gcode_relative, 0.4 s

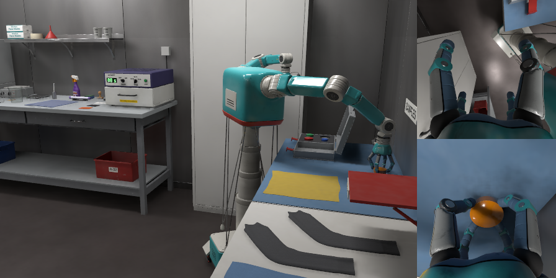R 417 -622 24, 0 1 -100, 53 -85 -1, 52, tips 0 -33 122, 34 0 122, 0 33 122, -32 0 122. L 320 220 288, 1 0 -100, 0 -100 0, 126, tips 0 73 123, 73 0 123, 0 -73 123, -73 0 123. Base. Camera -831 -2099 628, 25 93 -25, 96 -26 -1

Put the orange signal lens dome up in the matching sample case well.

T1 G91 G1 X-11.7 Y12.1 Z78.7 A-0.2 B0.1 C-0.3 S37.8
